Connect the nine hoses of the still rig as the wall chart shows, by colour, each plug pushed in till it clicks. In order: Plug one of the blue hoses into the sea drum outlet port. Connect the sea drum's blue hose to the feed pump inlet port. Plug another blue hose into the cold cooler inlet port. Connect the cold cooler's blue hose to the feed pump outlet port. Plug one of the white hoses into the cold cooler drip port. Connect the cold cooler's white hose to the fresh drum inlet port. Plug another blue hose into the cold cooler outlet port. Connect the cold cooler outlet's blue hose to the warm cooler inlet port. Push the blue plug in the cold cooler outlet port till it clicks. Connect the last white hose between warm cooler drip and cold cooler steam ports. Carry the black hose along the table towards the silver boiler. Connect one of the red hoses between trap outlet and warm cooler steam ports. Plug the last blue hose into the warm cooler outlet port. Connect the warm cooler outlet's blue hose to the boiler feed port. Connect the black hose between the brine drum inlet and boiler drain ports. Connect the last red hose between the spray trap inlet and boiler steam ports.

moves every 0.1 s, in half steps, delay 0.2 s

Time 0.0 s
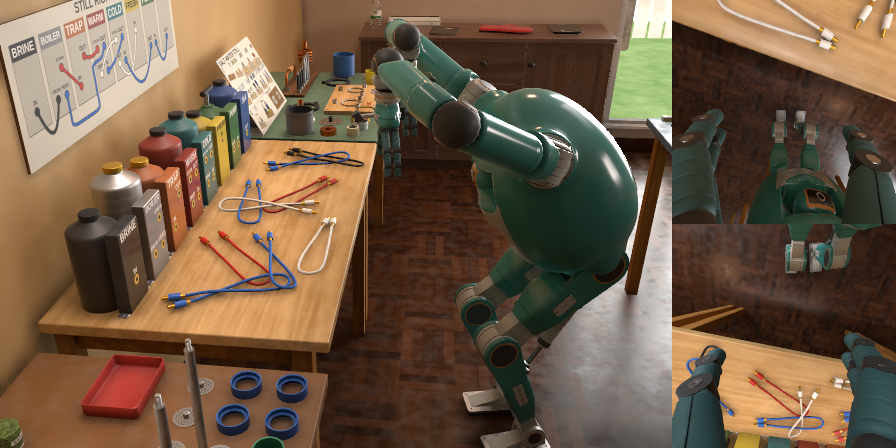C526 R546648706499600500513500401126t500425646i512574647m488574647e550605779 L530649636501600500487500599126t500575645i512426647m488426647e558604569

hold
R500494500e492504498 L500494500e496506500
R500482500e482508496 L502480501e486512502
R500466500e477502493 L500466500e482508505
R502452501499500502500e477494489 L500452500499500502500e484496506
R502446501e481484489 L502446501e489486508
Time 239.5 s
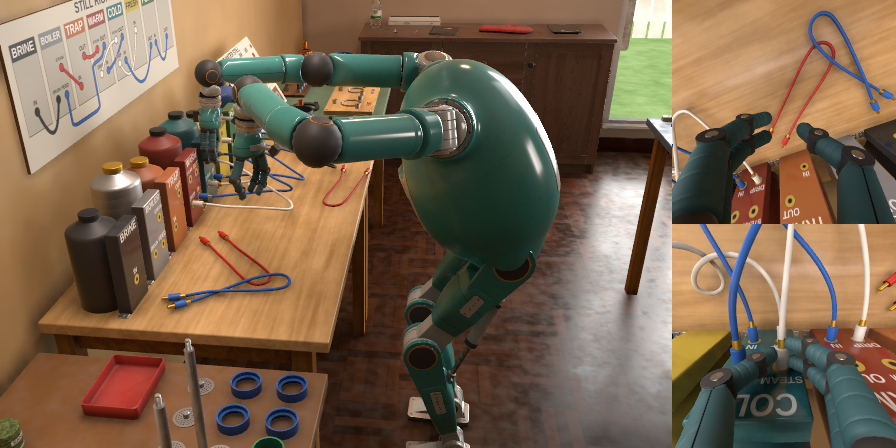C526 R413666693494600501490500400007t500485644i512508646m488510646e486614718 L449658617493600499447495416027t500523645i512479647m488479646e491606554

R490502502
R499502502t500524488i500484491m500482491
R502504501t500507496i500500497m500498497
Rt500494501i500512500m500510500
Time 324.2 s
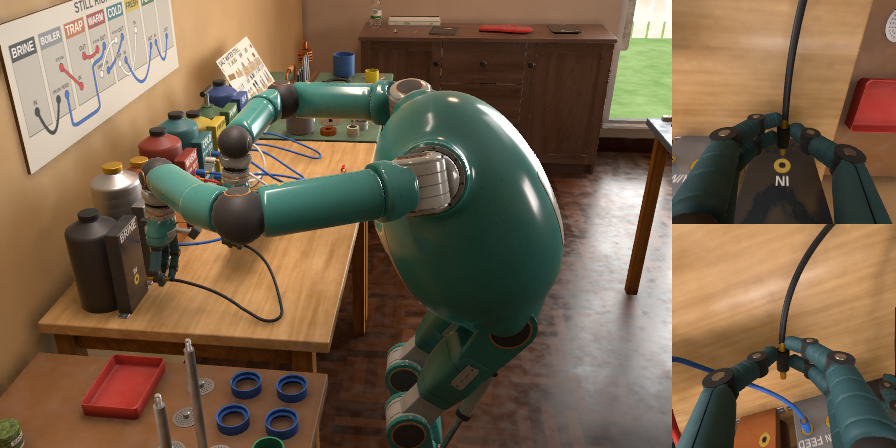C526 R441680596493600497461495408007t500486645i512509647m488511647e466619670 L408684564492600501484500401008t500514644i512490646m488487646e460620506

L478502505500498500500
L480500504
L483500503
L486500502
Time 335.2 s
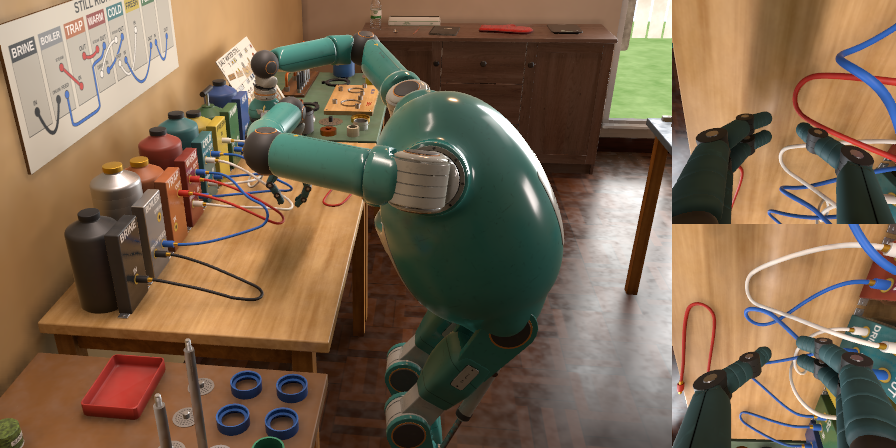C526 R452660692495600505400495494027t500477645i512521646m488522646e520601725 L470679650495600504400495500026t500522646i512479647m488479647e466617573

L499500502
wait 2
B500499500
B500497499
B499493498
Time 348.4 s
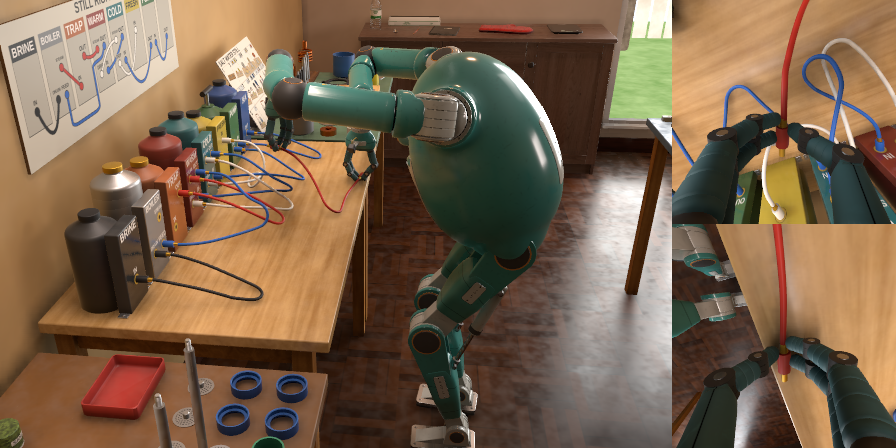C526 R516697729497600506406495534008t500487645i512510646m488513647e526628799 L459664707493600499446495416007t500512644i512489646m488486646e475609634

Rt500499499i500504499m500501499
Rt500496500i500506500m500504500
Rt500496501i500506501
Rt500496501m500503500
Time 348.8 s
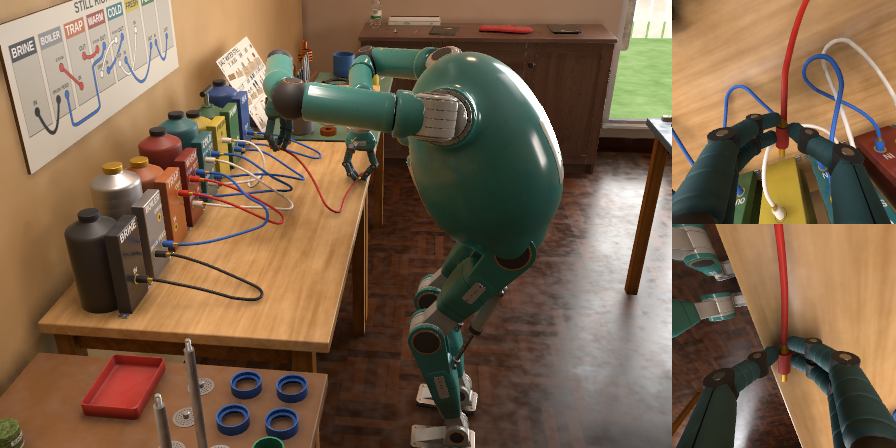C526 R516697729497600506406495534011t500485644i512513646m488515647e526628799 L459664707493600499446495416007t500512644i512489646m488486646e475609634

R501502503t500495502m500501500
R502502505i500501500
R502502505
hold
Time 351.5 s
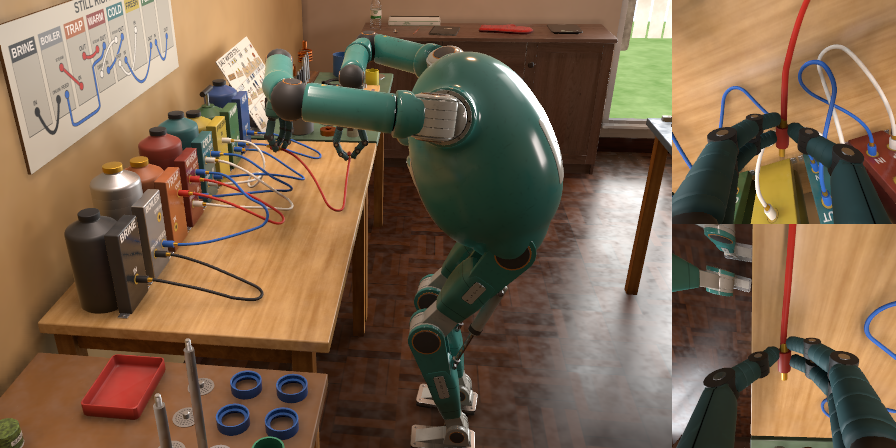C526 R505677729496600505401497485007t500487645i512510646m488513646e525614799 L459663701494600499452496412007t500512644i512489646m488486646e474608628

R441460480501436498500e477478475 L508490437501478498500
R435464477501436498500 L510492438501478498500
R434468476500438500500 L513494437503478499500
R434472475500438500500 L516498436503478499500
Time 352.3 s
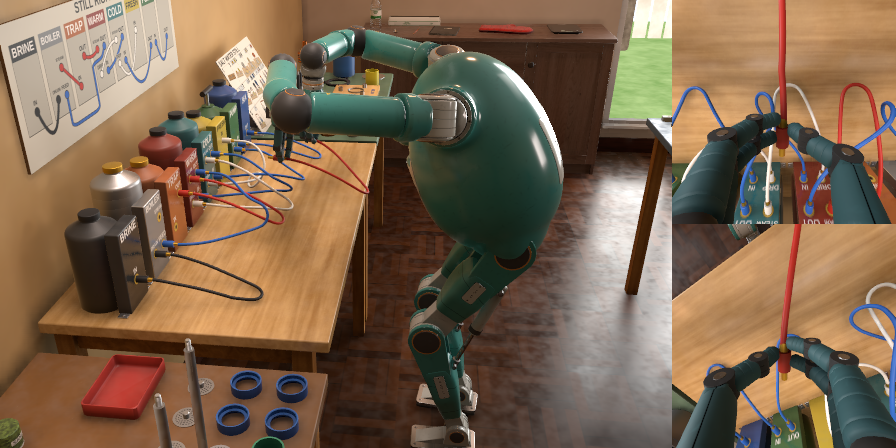C526 R479662720496600502450500413007t500487645i512510646m488513646e514609785 L465660674495600500484499401007t500512644i512489646m488486646e478606600

R483494494500486500500 L507500477500492500500
R492498498499492502500 L503500488500496500500
R496500498
L501500498
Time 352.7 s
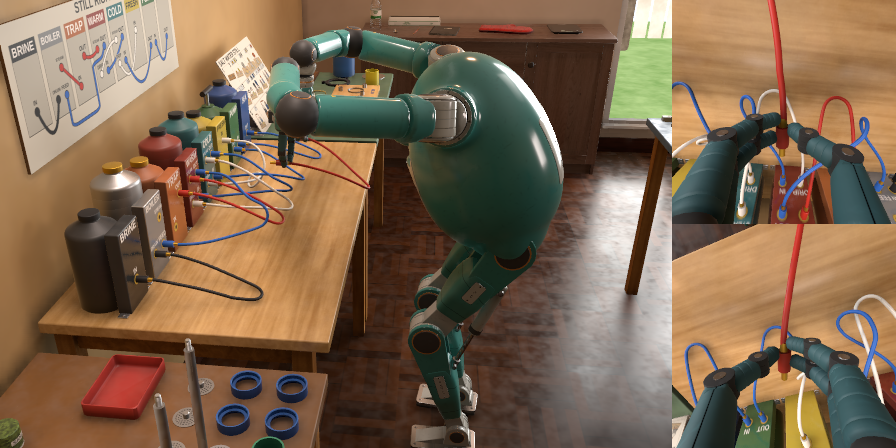C526 R475660718495600502462500407007t500487645i512510646m488513646e512609783 L466660668495600501491500400007t500512644i512489646m488486646e480605594

hold
hold
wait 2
B500502500
B501505501
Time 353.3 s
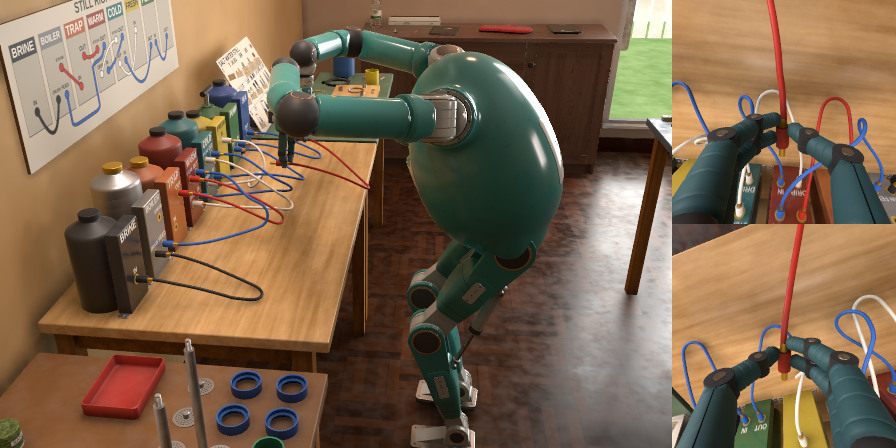C526 R474660718495600502463499407007t500487645i512510646m488513646e512609783 L467660668495600500491500400007t500512644i512489646m488486646e480605593

B502509503
B502513504
B502516504
B503519505
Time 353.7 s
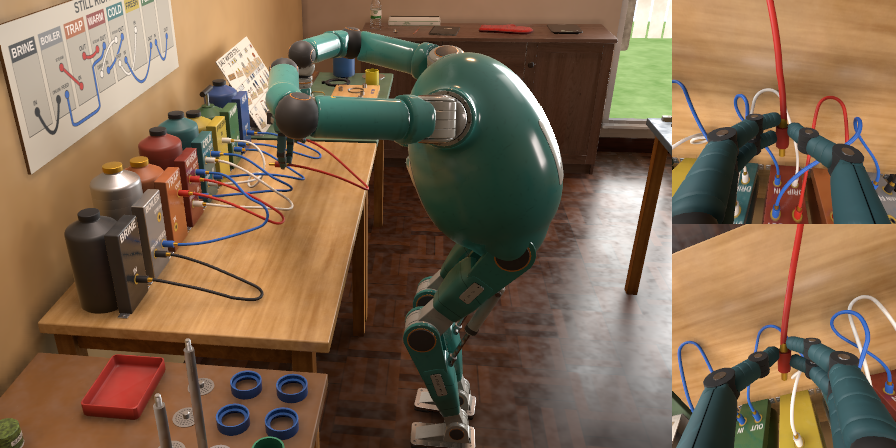C526 R473660714495600501463499407007t500487645i512510646m488513646e510609779 L465660664495600500492500400007t500512644i512489646m488486646e480605589

B504523506
B504526507
B504528508
B505530508
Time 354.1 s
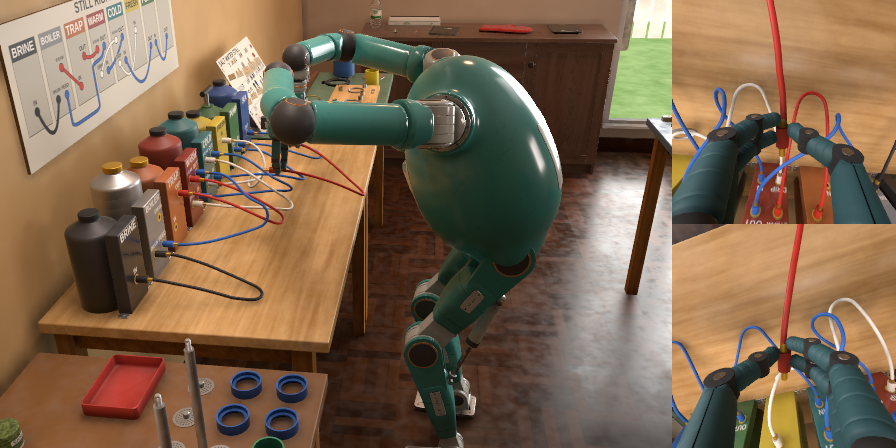C526 R469660704495600501465499406007t500487645i512510646m488513646e506609771 L462660654495600500493500400007t500512644i512489646m488486646e478605582

B505532508
R499500502 B506534509
B506536510
B506537510
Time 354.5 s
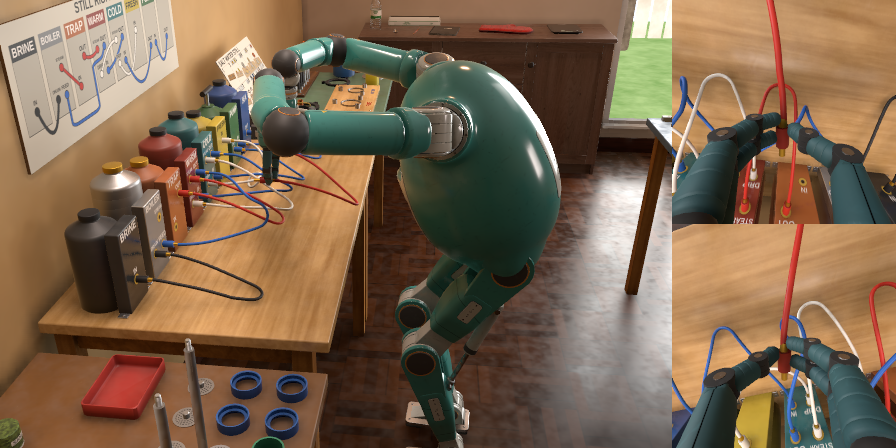C526 R463660686495600501467499405007t500487645i512510646m488513646e497609753 L457660635495600500496500400007t500512644i512489646m488486646e475605562

B506538510
B506538510
B505538510
B505537510
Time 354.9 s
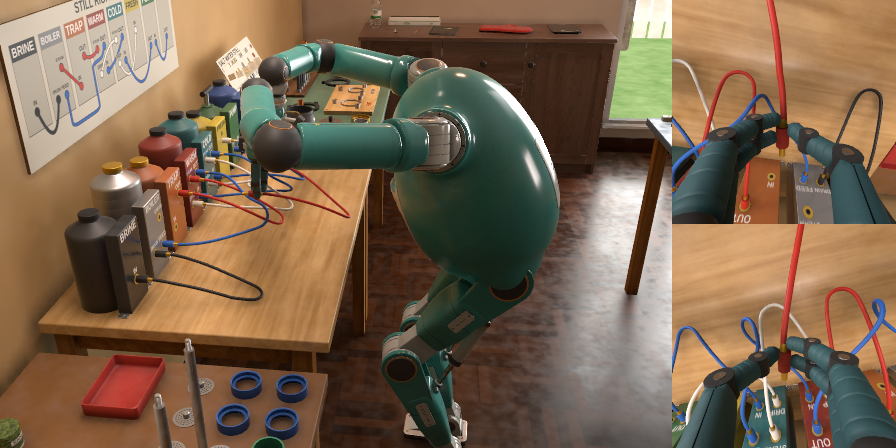C526 R456660666495600501470499405007t500487645i512510646m488513646e489609734 L453660615495600500499500400007t500512644i512489646m488486646e473605543

B506536510
B506536510
L499500502 B506535510
B505533509
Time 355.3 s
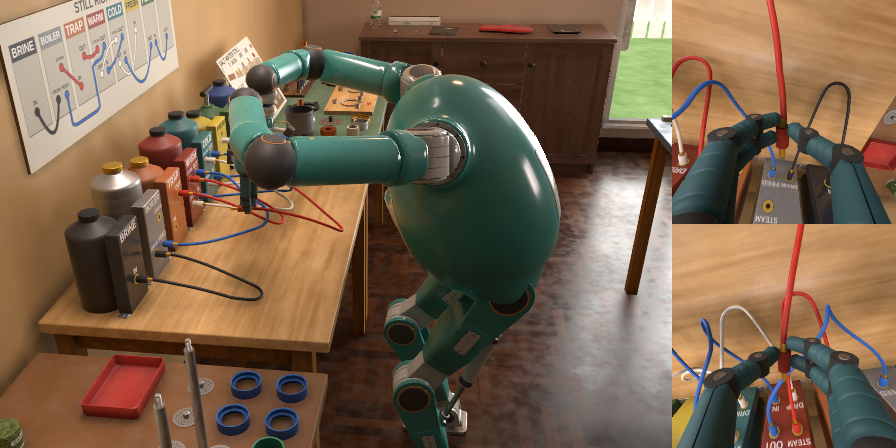C526 R451660647495600501473499404007t500487645i512510646m488513646e481609715 L449660596495600500503500400007t500512644i512489646m488486646e471605524

B505530508
B504528507
B504525507
B504522506
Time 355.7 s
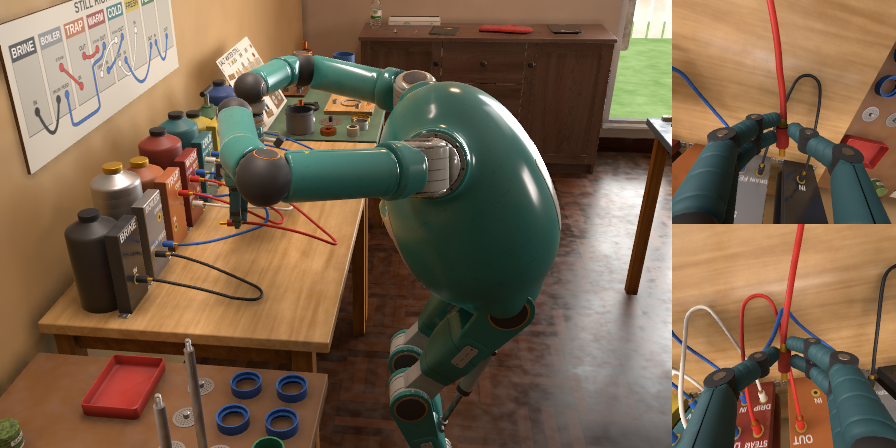C526 R447660630495600501476500403007t500487645i512510646m488513646e475609700 L446660579495600500505500400007t500512644i512489646m488486646e470605508

B503519505
B502516504
B502513504
B502509503
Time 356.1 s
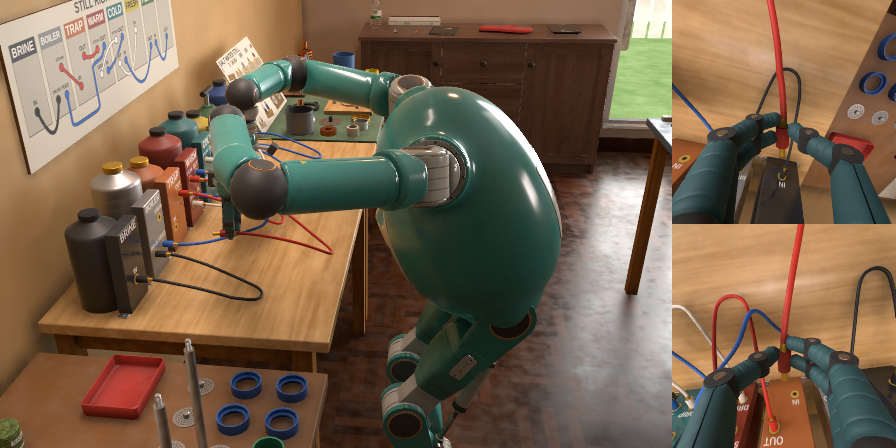C526 R445660620495600501477500403007t500487645i512510646m488513646e472609691 L444660570495600500507500400007t500512644i512489646m488486646e470605500

B501506501
hold
hold
hold
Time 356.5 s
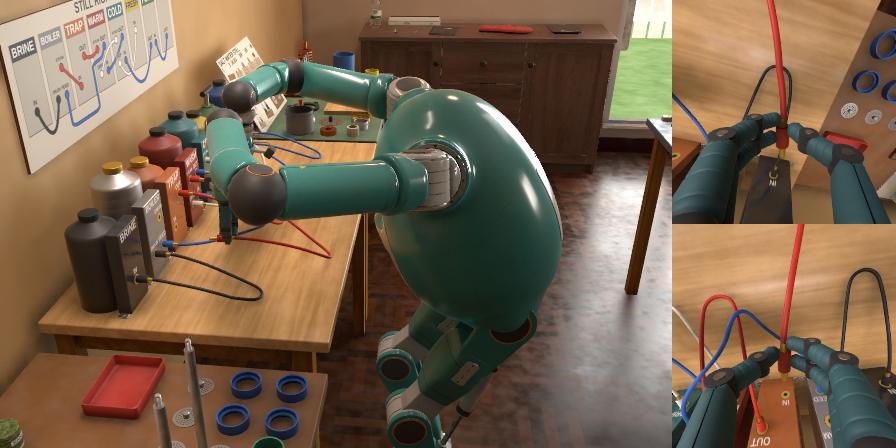C526 R444660616495600501478500402007t500487645i512510646m488513646e471609686 L444660565495600500507500400007t500512644i512489646m488486646e469605494

R500500500
hold
hold
hold
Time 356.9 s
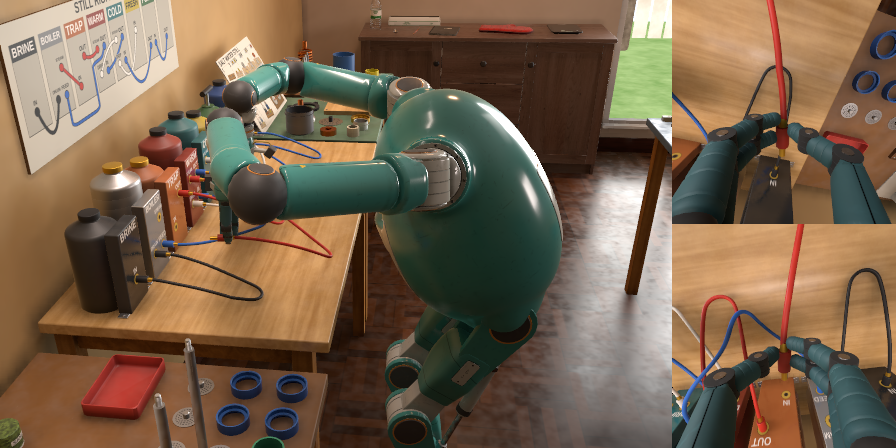C526 R444660616495600501478499403007t500487645i512510646m488513646e471609686 L444660565495600500507500400007t500512644i512489646m488486646e469605495

R497500501 L498500499
R485504499505498498500 L490502497500498500500
R469510500508498497500 L481504493500496500500
R447518499515496496500 L473506491500496500500
R431524500520494496500 L469506490500496500500
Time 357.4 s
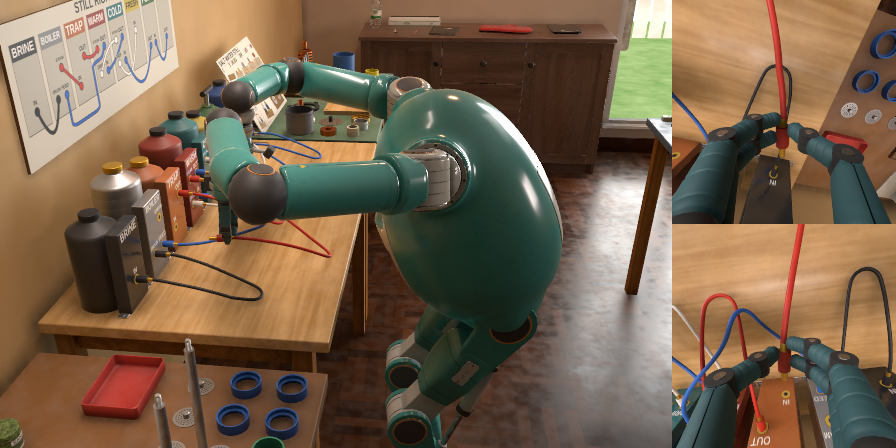C526 R442661616495600503479502402007t500487645i512510646m488513646e470609684 L443660565495600500508500400007t500512644i512489646m488486646e469606495

R428532502521494494500 L468506489500494500500
R432538507522492495500 L469506490500494500500
R442548514521492497500 L473506491
R453556519521492497500 L478504494499498502500
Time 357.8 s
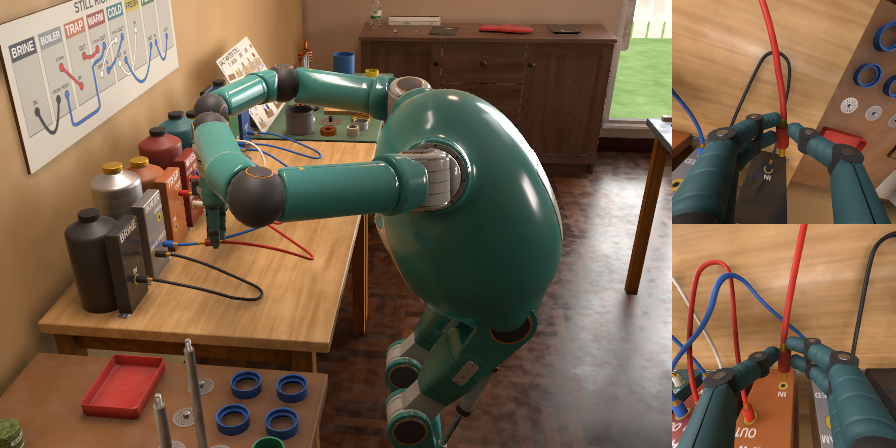C526 R429666617499599515482515403007t500487645i512510646m488513646e466611673 L437662563495600499512500401007t500512644i512489646m488486646e469607495

R460560523521492497500 L488502497
R467554522519494498500 L496500500500498500500
R478542518513498500500 L498500499
R485528513509498500500
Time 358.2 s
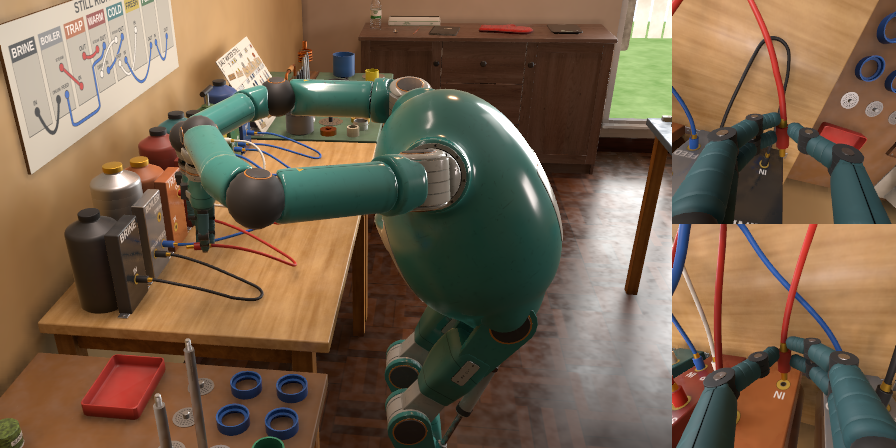C526 R417679622501594533489533406007t500487645i512510646m488513646e463618659 L432663562495600499514500401007t500512644i512489646m488486646e468608496

R492514507
R497506501502500501500
hold
hold
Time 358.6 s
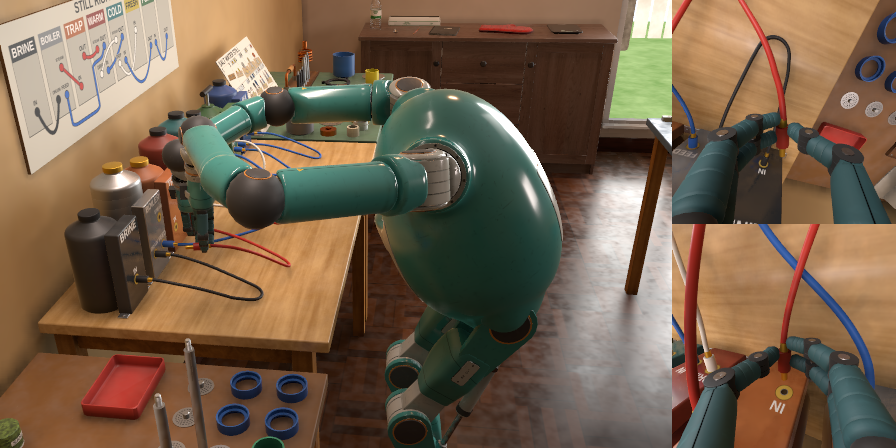C526 R414684625502592538490538408007t500487645i512510646m488513647e463620657 L432663561495600499515500401007t500512644i512489646m488486646e468608495

hold
R495496502501498498500
R488494503500496496500
R483496503
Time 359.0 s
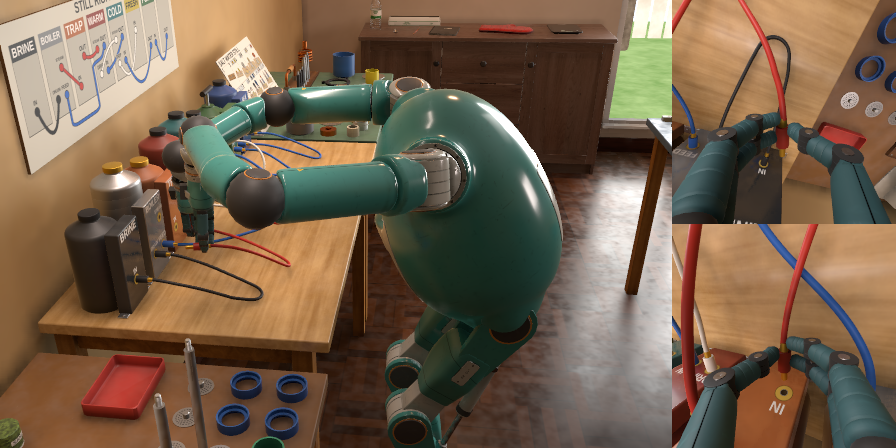C526 R414684625502592539491539408007t500487645i512510646m488513647e463620656 L432663562495600499515500401007t500512644i512489646m488486646e469608495

R480498504
R481498502
R483498503
R486500502
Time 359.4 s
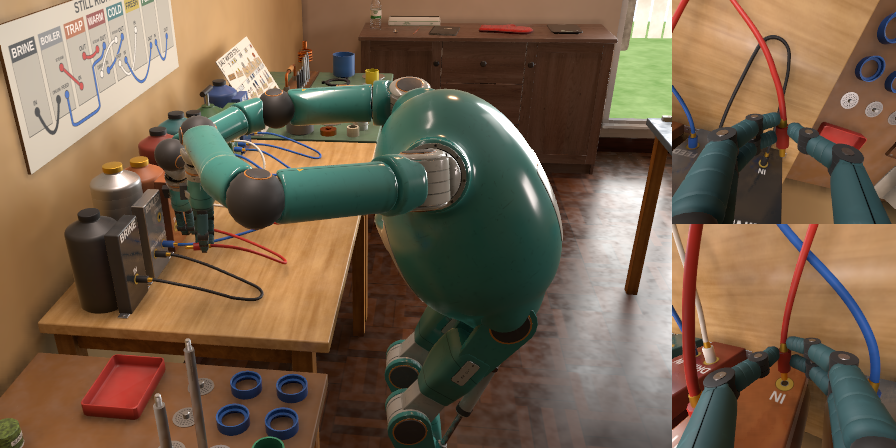C526 R410683625503592539492539408007t500487645i512510646m488513647e463620652 L432663561495600499515500401007t500512644i512489646m488486646e469608495

R488502501
R493500501
hold
hold
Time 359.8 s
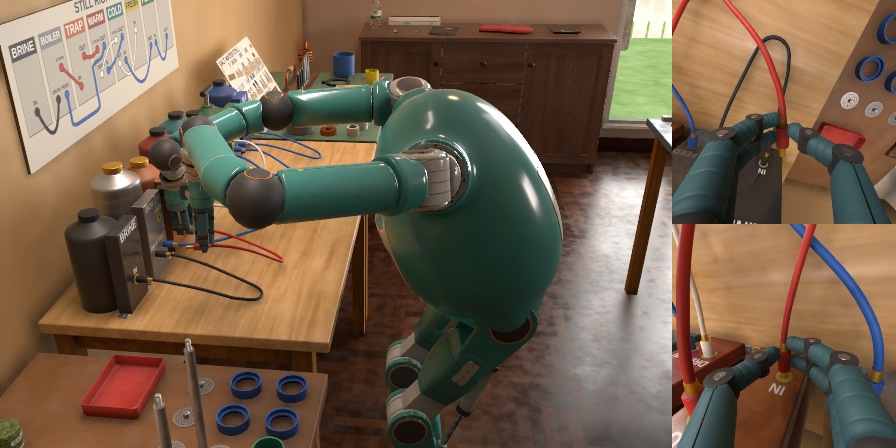C526 R408683626503592539492539408007t500487645i512510646m488513647e463621650 L432663561495600499515500401007t500512644i512489646m488486646e469608495

R493500501t500528484i500479489m500476488
R488500503t500531481i500476487m500473486
R483500503501502503500
R486500502t500531480i500475486
